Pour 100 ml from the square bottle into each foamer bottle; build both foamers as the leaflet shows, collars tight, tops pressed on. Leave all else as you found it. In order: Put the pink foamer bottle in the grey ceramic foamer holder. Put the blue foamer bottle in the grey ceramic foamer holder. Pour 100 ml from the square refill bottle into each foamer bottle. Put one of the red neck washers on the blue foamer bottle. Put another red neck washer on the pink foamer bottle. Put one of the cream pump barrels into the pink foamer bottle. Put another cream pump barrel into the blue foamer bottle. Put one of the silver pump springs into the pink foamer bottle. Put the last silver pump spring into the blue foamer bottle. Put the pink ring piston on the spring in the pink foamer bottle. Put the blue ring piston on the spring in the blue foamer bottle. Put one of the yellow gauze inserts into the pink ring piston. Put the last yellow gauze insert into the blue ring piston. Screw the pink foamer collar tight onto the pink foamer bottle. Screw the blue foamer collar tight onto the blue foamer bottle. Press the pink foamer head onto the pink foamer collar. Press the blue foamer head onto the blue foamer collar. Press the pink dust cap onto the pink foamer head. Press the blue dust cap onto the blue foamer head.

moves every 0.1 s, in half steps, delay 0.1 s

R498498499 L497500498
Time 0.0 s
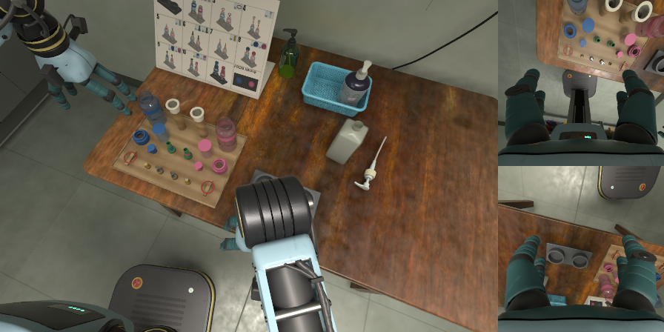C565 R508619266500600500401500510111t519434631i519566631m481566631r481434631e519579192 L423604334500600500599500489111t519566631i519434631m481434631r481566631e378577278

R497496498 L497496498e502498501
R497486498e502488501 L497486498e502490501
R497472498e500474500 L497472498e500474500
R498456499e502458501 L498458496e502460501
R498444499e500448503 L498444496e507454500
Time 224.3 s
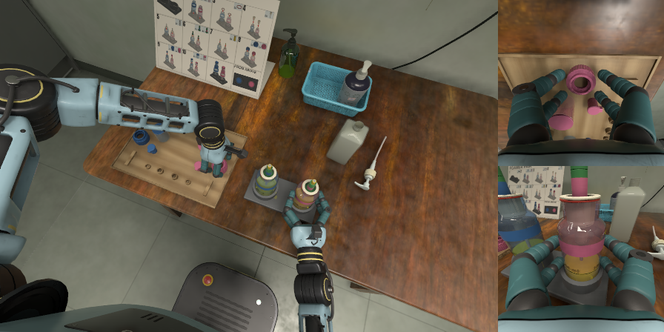C565 R540659299502510599600500498053t518466631i519536631m481536631r481466631e535636170 L479669328500600500465500406045t519531631i519469631m481470631r481530631e415578309

Rr500540485
Rt500527492m500458485
Lt500494500i500506500m500506500r500494500
Lt500488500i500512500m500512500r500488500
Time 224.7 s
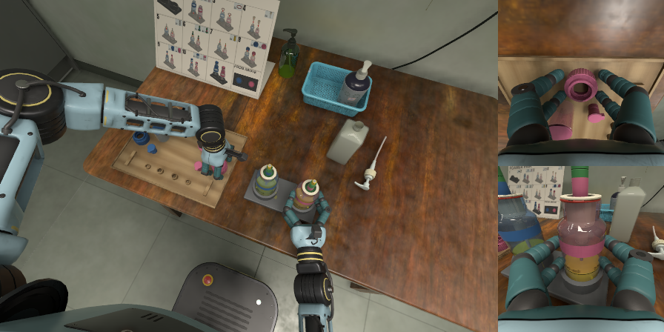C565 R540659299502510599600500498051t518468630i519535631m481535631r481467631e535636170 L479672328500600500465500406046t519531631i519469631m481469631r481531631e415579309

Lt500488500i500512500m500512500r500488500
Lt500497499i500505499m500505499r500494499
Lt500491496i500516494m500516494r500483494
Lt500483493i500528488m500528488r500472488
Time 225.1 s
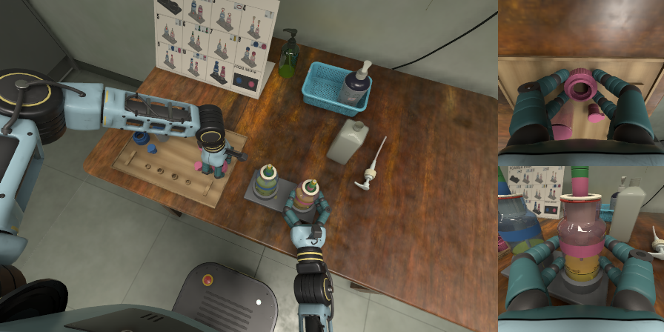C565 R540659299502510599600500498051t518468630i519535631m481535631r481467631e535636170 L479672328500600500465500406031t519523631i519476631m481476631r481524632e415579309

L499496498t500479491i500533484m500533484r500467483
L499476498501500502500m500533484r500467483
L499452498t499480492i500533484r500467483
L501420498t499480492i500534483m500534483r500467483e485458500
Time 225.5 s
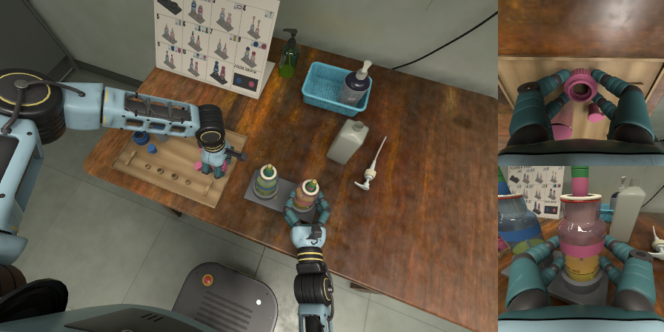C565 R540659299502510599600500498051t518468630i519535631m481535631r481467631e535636170 L479670328500600500465500406027t519521629i519478630m481478630r481522631e415578309

L505400496t499479492i500535482m500535482r500465482e482448497
L515390489500494500500e493446498
L528394481500486500500e501452498
L545404470500472500500e521458500
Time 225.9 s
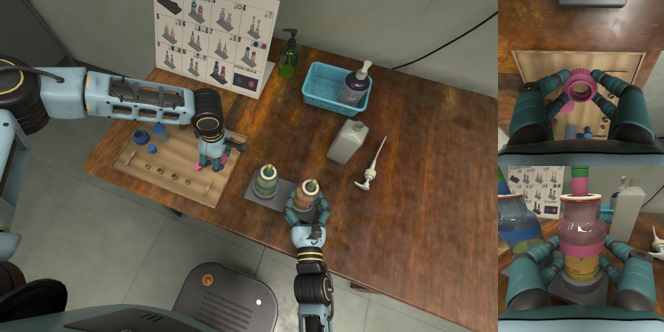C565 R540659299502510599600500498051t518468630i519535631m481535631r481467631e535636170 L481653327500600501466501406027t519521629i519478630m481478630r481522631e412569308

L557414460498462501500e538460501
L567422452498456501500
L573426451498456501500
L574428448500456500500
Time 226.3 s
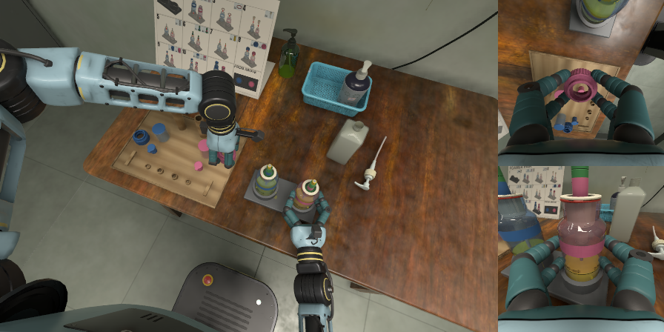C565 R540659299502510599600500498051t518468630i519535631m481535631r481467631e535636170 L490639321500600500487500401027t519521629i519478630m481478630r481522631e419562308

L575428450500454500500
L574430448500454500500
L574430448500454500500
L574430448500454500500e568462482
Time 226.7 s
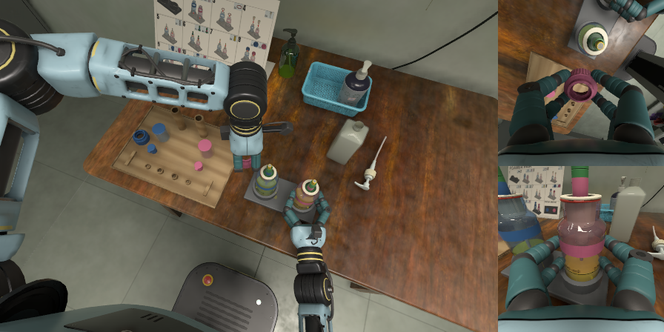C565 R540659299502510599600500498051t518468630i519535631m481535631r481467631e535636170 L503627313499600500514500401027t519521629i519478630m481478630r481522631e430557307

L575428450500454500500
L573428451500454500500
L572430449499456498500
L569440452501456498500
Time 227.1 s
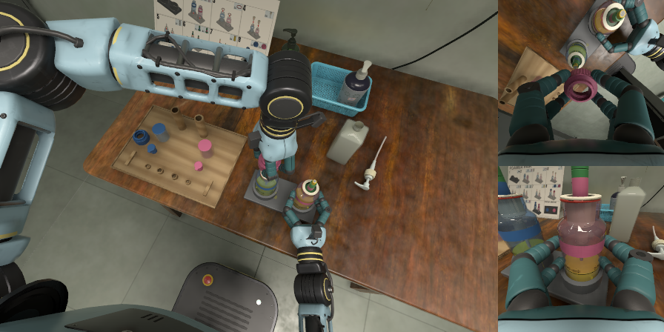C565 R540659299502510599600500498051t518468630i519535631m481535631r481467631e535636170 L516615304499600500541501409027t519521629i519478630m481478630r481522631e442551303

L564454456501456498500
L555474460500456500500
L548494465500460500500
L539520471500474500500e544504480
